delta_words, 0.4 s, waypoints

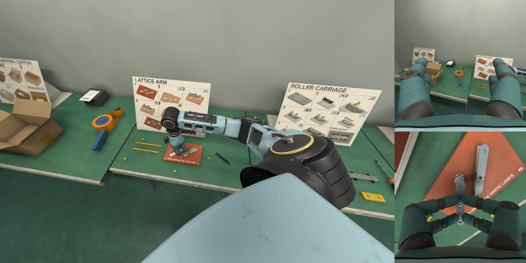R -99 584 358, 0 100 0, 51 0 -86, 4, tips 19 -10 109, 19 10 109, -19 10 110, -19 -10 109. L -495 88 -55, -9 7 99, 100 1 9, 112, tips 19 66 131, 19 -66 131, -19 -66 131, -19 66 131. Base. Head -38 51. Camera 628, 0 78 63, 100 0 0

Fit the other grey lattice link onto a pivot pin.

R left 2 down 5 away 1 tipaway 0 close 4t500503498i500495497m500495497r500504497 L right 0 tipaway 0 B500500500
